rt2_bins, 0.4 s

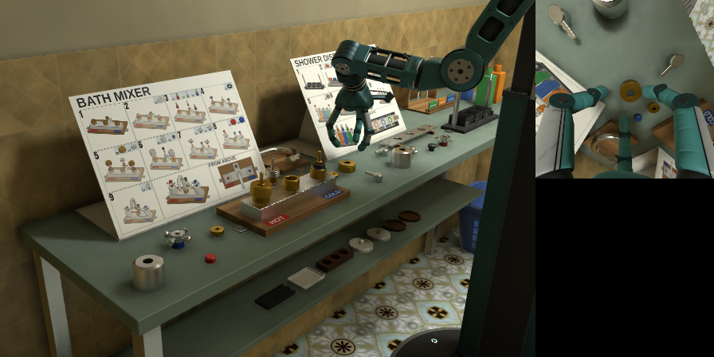R 130 -411 76, 0 0 -100, 96 29 0, 57, tips 0 -37 152, 32 19 152, -32 18 152. Base. Camera 1261 372 526, -67 -64 -38, -70 72 1

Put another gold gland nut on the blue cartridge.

0 136 129 106 128 128 128 156 128 128 128 128 128 128 128 128 128 128 128 128
